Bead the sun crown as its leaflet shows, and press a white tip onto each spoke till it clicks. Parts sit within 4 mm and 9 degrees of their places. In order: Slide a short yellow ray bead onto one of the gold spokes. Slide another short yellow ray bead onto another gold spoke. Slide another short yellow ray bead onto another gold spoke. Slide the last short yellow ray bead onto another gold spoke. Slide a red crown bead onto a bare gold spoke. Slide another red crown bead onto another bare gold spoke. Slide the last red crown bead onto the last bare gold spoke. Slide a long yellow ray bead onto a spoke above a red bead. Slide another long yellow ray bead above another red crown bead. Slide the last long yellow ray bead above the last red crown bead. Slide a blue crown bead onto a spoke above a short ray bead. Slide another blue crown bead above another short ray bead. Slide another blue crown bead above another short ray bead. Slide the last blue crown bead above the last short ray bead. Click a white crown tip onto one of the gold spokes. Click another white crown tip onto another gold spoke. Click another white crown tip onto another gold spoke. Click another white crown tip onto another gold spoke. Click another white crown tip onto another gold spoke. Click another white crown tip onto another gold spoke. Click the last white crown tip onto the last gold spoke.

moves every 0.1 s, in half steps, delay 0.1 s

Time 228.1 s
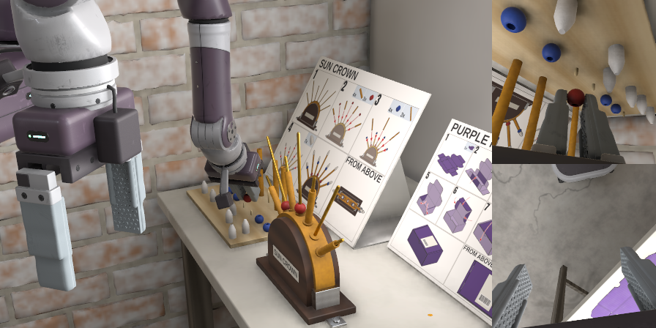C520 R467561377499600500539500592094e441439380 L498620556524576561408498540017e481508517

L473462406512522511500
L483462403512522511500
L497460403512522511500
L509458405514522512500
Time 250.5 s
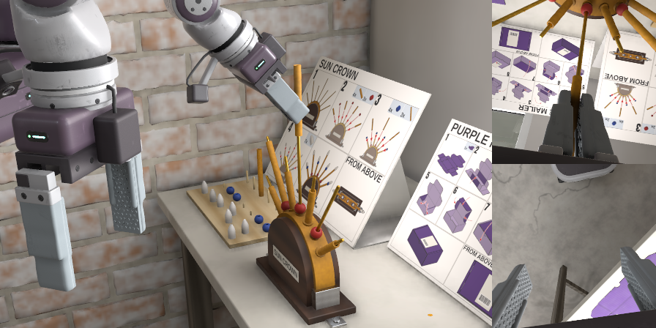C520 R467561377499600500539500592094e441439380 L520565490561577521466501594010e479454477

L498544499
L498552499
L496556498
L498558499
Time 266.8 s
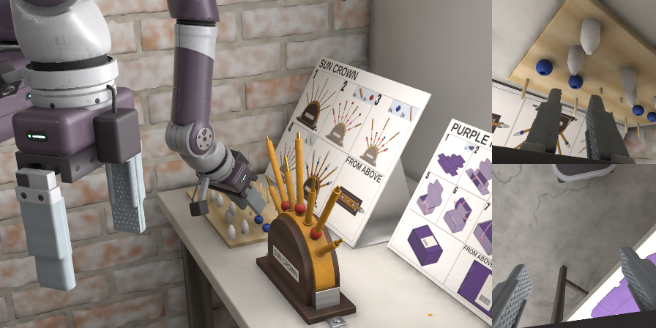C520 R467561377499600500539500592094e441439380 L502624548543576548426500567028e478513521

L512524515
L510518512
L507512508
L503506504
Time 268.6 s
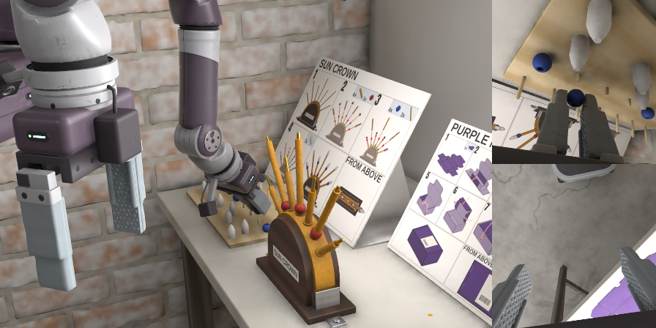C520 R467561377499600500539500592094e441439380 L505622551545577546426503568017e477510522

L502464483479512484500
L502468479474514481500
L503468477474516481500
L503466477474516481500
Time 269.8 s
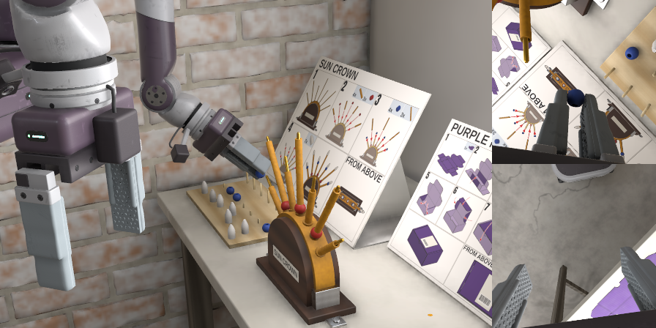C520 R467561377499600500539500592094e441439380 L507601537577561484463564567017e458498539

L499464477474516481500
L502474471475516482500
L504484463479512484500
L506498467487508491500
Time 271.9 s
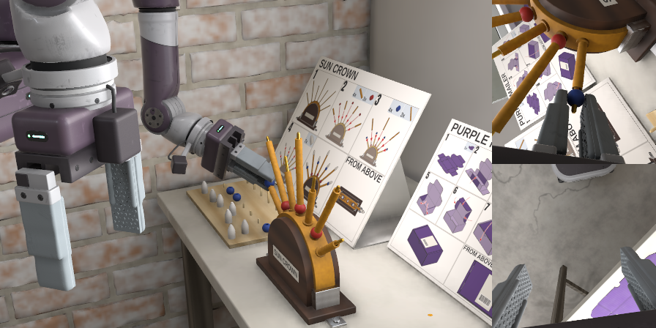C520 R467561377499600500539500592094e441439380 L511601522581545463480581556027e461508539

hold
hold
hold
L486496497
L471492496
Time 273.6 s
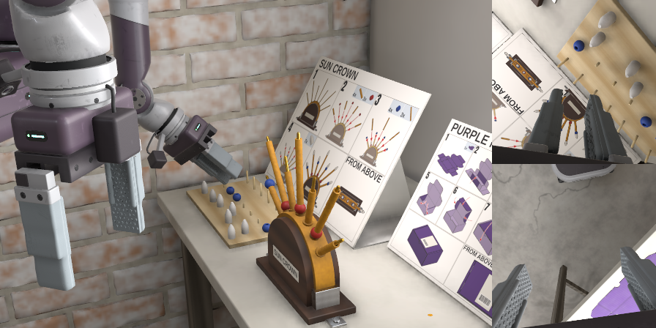C520 R467561377499600500539500592094e441439380 L492609551567573511439547563029e451498540

L485518562525476522500
L485516562523476521500
L484516564523478521500
L484516564523478521500
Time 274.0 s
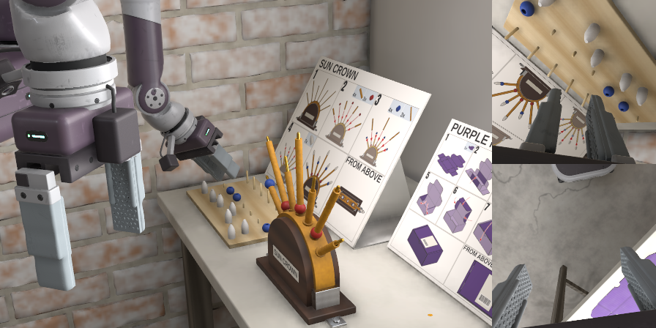C520 R467561377499600500539500592094e441439380 L489613564552578534423527558029e455499537

L484514564523476521500
L485516562523476521500
L490526562521478520500
L497532562517482518500
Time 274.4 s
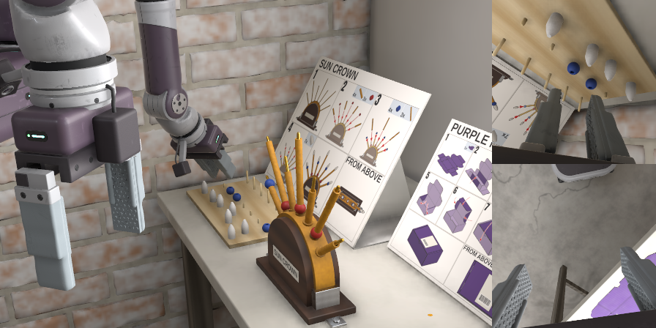C520 R467561377499600500539500592094e441439380 L486617578534578553412507547029e461505535

L501530546511490510500
L504522527504496505500
L502510510504498502500
hold
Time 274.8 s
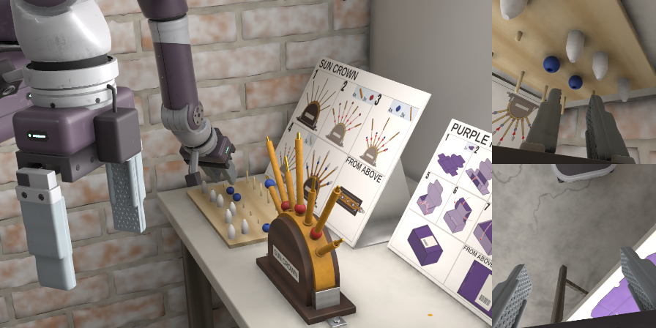C520 R467561377499600500539500592094e441439380 L487623585528577558410500543029e463512535

hold
hold
L504508509
L508518520501498498500
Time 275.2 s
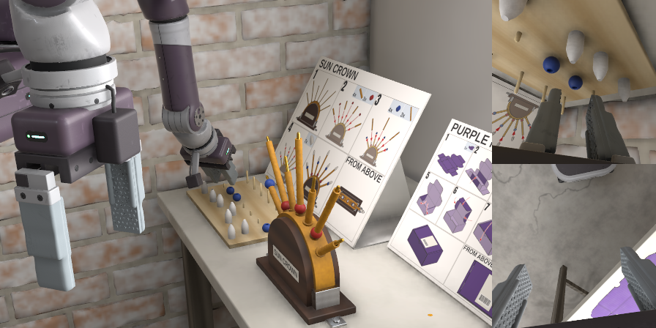C520 R467561377499600500539500592094e441439380 L488623586528576558410500543029e463514535

L509524521
L508524520
L506518514
L504512509
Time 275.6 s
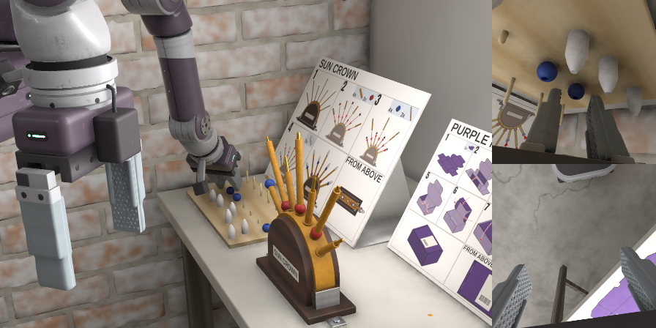C520 R467561377499600500539500592094e441439380 L490629591528576559409500542029e463521535

L502506505
L501502503
hold
hold
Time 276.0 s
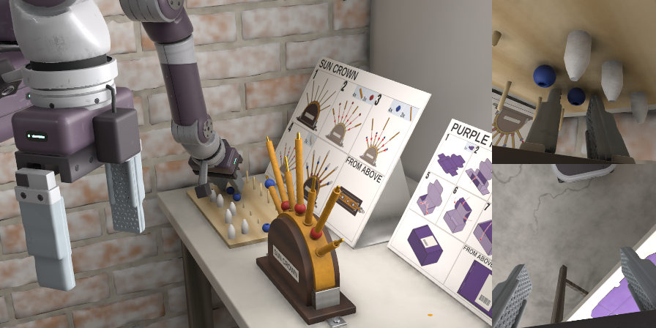C520 R467561377499600500539500592094e441439380 L490630592528576559409500542029e463522535

L498498499500500500484
hold
hold
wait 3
L497486496
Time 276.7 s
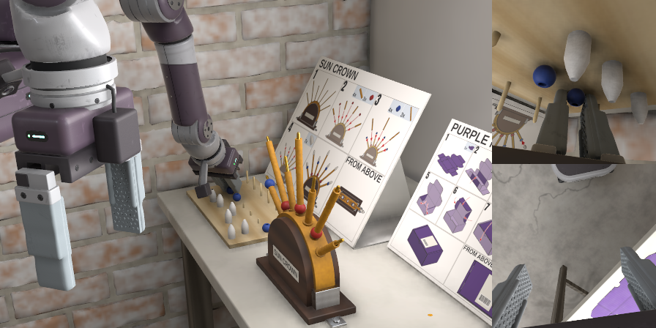C520 R467561377499600500539500592094e441439380 L490630592528576559409500542017e463522535

L498472495
L498456490498502499500
L500446479498506499500
L503444452496512498500
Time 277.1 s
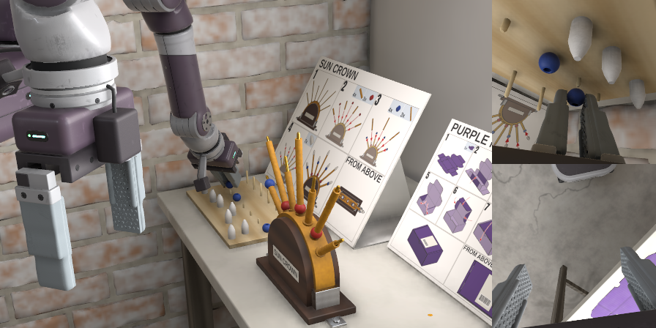C520 R467561377499600500539500592094e441439380 L490623590529576558410501543017e463513535

L506446424494518494500
L507448409493522492500
L509450405493524492500
L509450405493526492500
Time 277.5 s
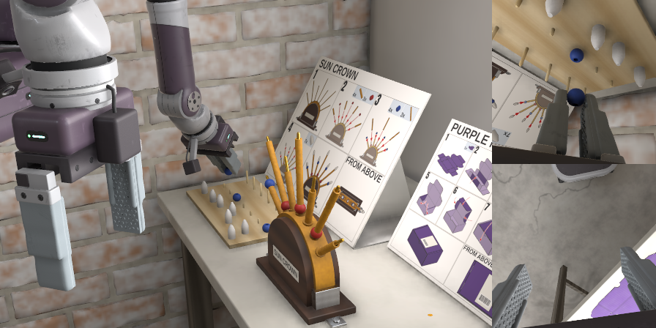C520 R467561377499600500539500592094e441439380 L491612574538577551416506554017e463499532

L509450405490524493500
L509450403490524493500
L509450403493524492500
L509448403493524492500
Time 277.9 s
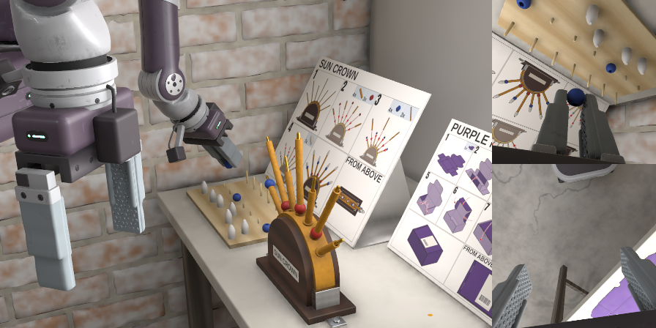C520 R467561377499600500539500592094e441439380 L492601553549578539427512567017e462487528

L510448404493526492500
L514448405491526491500
L520448407491526491500
L533446411491526491500
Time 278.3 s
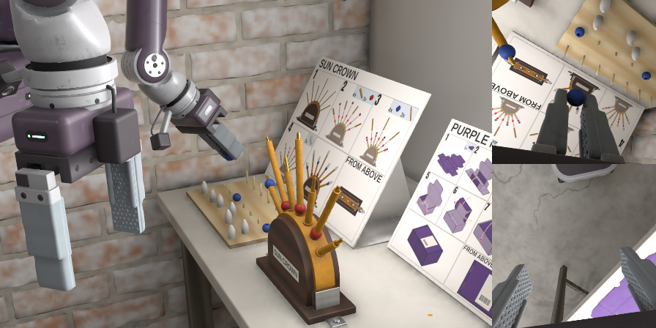C520 R467561377499600500539500592094e441439380 L494590533559577526441519578017e463477522

L545446415491526491500
L559450423493526492500
L568454432493526492500
L569468439492522494500
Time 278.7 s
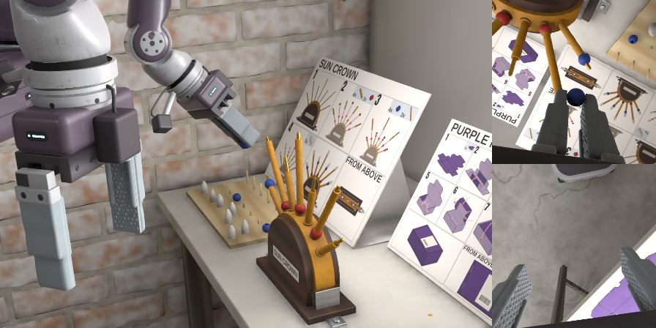C520 R467561377499600500539500592094e441439380 L505580515566574510457526586017e470468512

L563484445492518494500
L540504462496512495500
L517514480499506497500
L503510490
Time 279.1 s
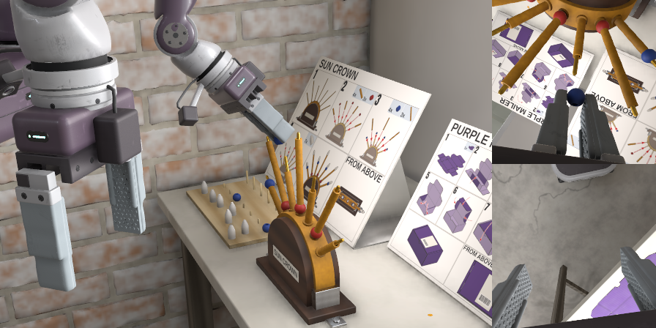C520 R467561377499600500539500592094e441439380 L516578506569573500467531589017e477468507

L497502496
hold
L498498499
hold
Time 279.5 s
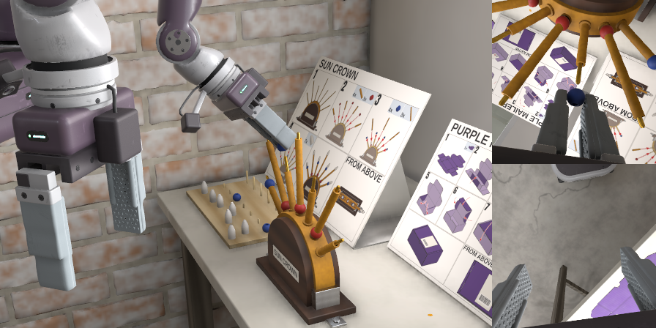C520 R467561377499600500539500592094e441439380 L516579505569572500468531590017e477469507

L501502498
L504508497499502497500
L502512496
L500512496500500500500
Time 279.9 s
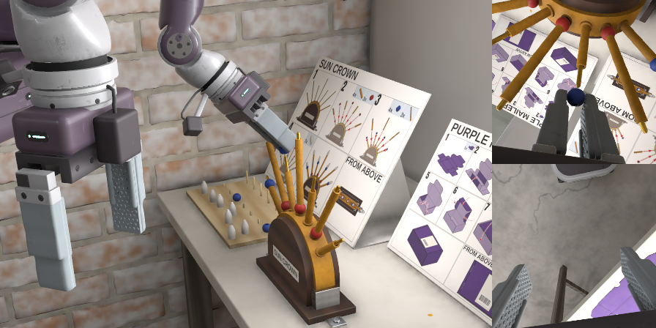C520 R467561377499600500539500592094e441439380 L517581505570572499469532590017e478472507

L498512495
L499514493
L499516493
L499516493
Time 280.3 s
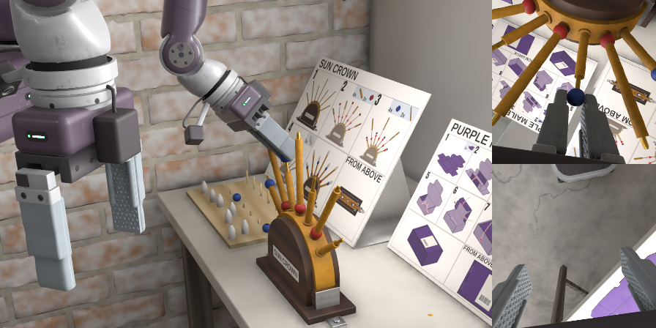C520 R467561377499600500539500592094e441439380 L518585504569572499469531590017e480475507

L500510496
L500506496500500500510
L499502497500500500508
hold
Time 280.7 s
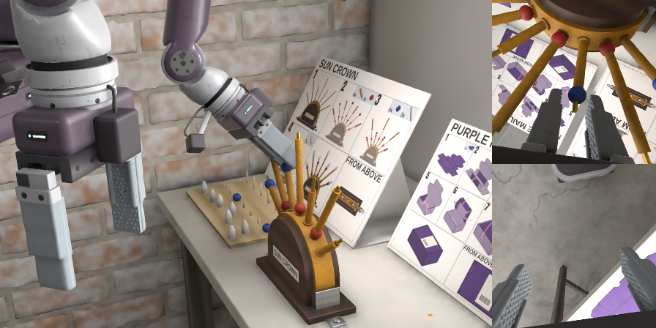C520 R467561377499600500539500592094e441439380 L518587503569572499469531590025e481477507

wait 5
L496498498
hold
hold
hold
L484494496
L470488493
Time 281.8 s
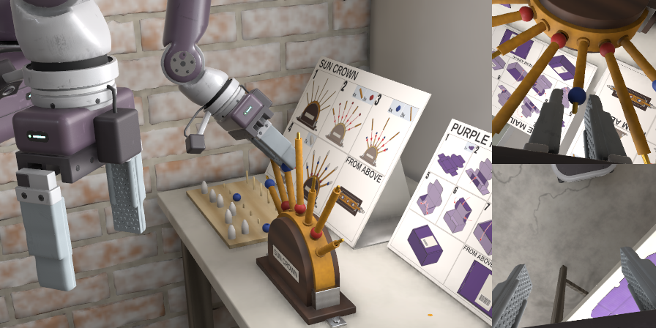C520 R467561377499600500539500592094e441439380 L518587503569572499469531590025e481477507

L447480488
L430480490501498498500
L435502524504488502500
L449526566508478506503
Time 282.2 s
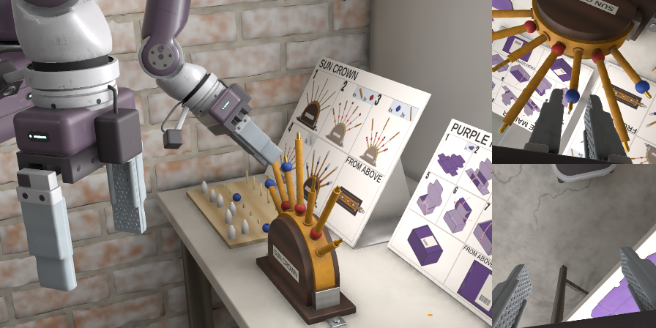C520 R467561377499600500539500592094e441439380 L506584502569572501467531589025e473476512

L461542590509472509500
L470548600511470510500
L473550601511470510500
L472550600511470510500
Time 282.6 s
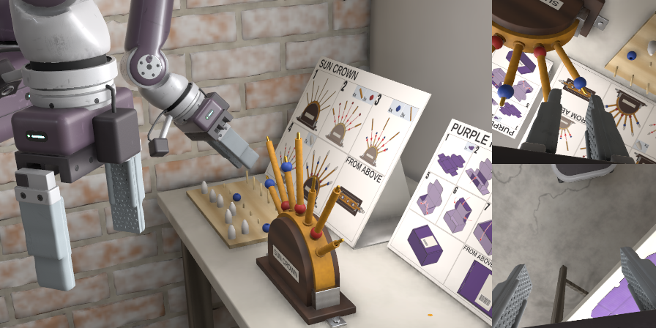C520 R467561377499600500539500592094e441439380 L499593522563575519449523583028e467483521

L473548601511468510500
L473548601511468513500
L475548602511468513500
L476548601511468510500
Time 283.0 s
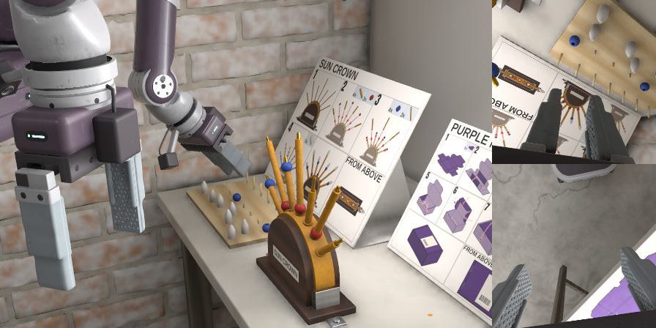C520 R467561377499600500539500592094e441439380 L494604544552577537430513570028e465492526

L476546601511468510500
L477546599511470510500
L484550589509474509500
L494550576507480508500
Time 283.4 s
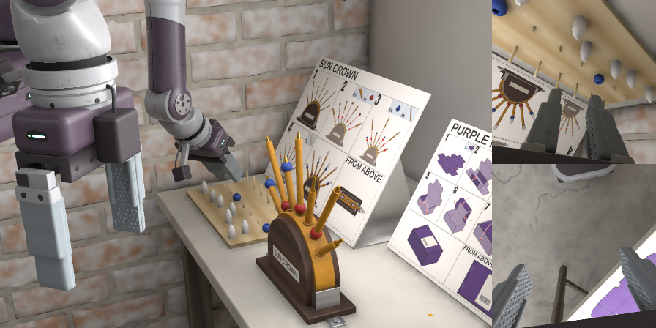C520 R467561377499600500539500592094e441439380 L490615566537577552416504554028e465504530

L501538550504488505500
L504524527
L502510510502498501500
L499502502
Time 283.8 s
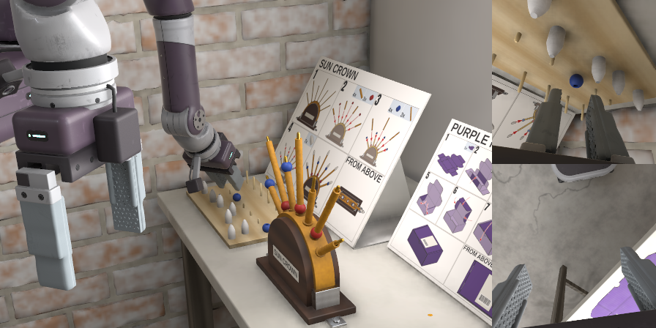C520 R467561377499600500539500592094e441439380 L491622575532577556413501548028e466511531

hold
hold
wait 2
L500498500
hold
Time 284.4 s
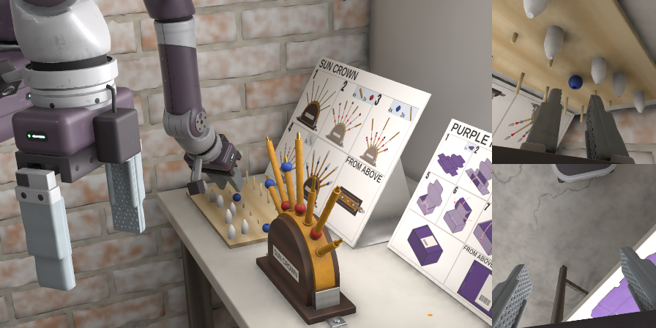C520 R467561377499600500539500592094e441439380 L491623576531577556412500548028e466511531

hold
hold
L502508505
L505518512
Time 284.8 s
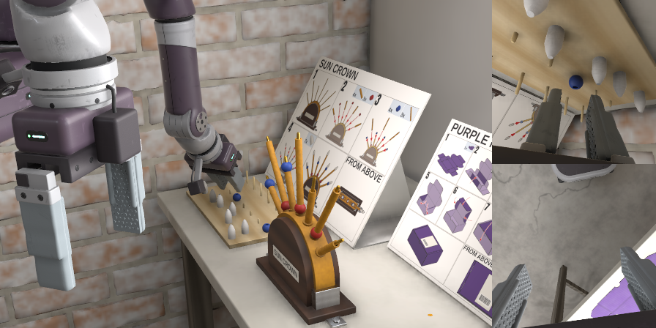C520 R467561377499600500539500592094e441439380 L491624576531577556412500548028e466512531

L509522518
L509522518
L507518513
L504512509
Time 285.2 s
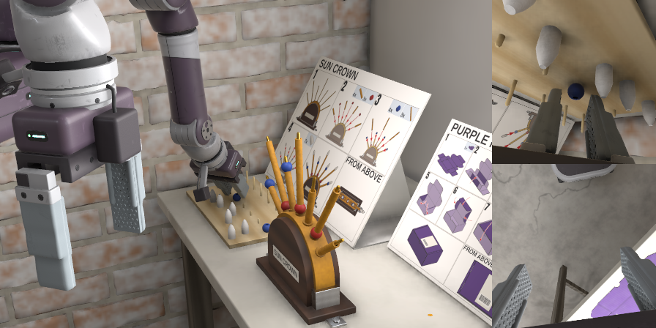C520 R467561377499600500539500592094e441439380 L493629580531577556412500548028e466518532

L503506506
L499504502
hold
hold
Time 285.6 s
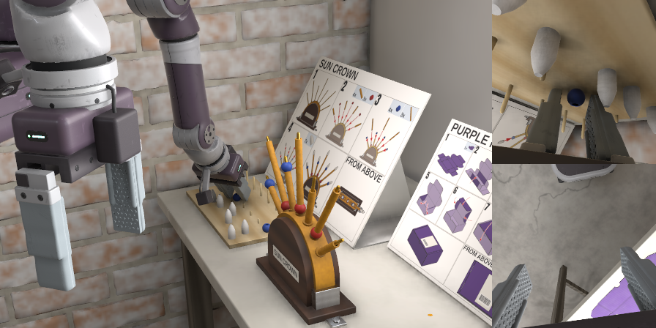C520 R467561377499600500539500592094e441439380 L494630581531577556412500548028e466520532

L499498497501500498485
hold
hold
hold
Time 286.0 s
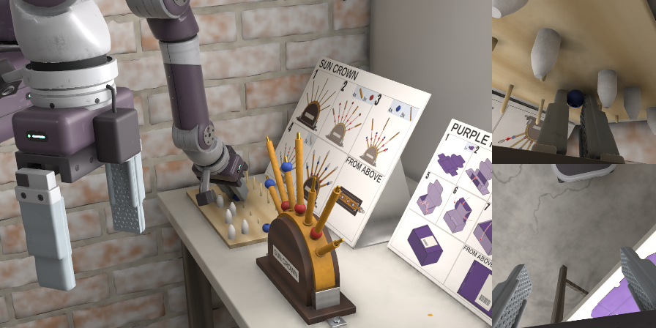C520 R467561377499600500539500592094e441439380 L494630581532576556412501548017e466520532

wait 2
L498484499
L498470499
L500456491501500503500
L501448478501504503500
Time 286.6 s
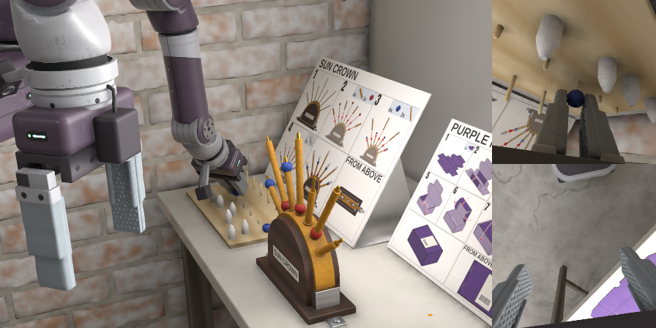C520 R467561377499600500539500592094e441439380 L494625580531576557412500548017e467515532

L503448447504510502500
L506454420505516503500
L507460406506518506500
L506460404506518506500
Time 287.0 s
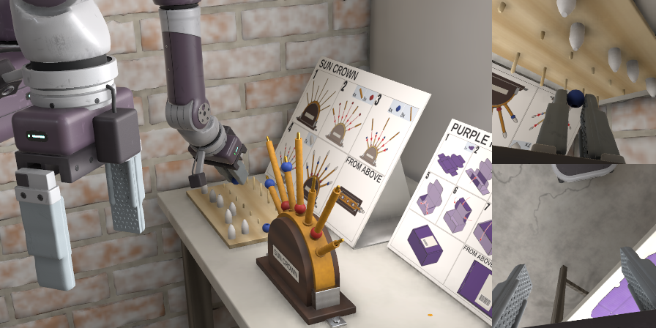C520 R467561377499600500539500592094e441439380 L495615565535576556418496557017e470503527

L506460404506518506500
L508460404506518506500
L507460402505518503500
L507460402505520503500
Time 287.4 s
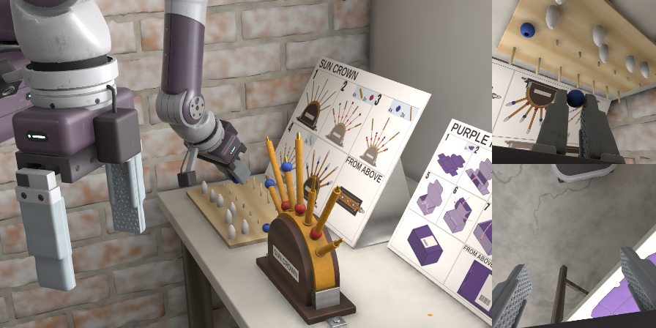C520 R467561377499600500539500592094e441439380 L496606544539575554426490566017e477495516

L506460404507520504500
L509460403506518506500
L512460405506518506500
L517458405507520504500
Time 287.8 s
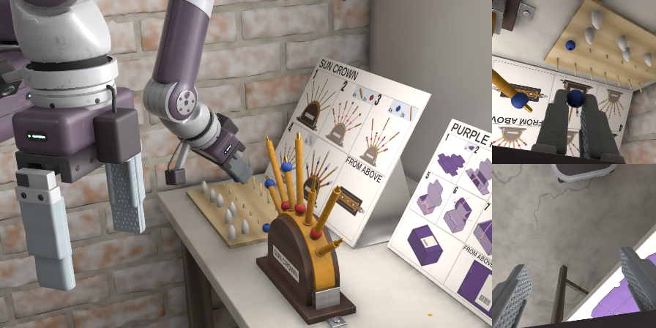C520 R467561377499600500539500592094e441439380 L498598523543574552436484575017e485489499

L520458407507520504500
L525458407506520506500
L529460407506518506500
L533460407506518506500
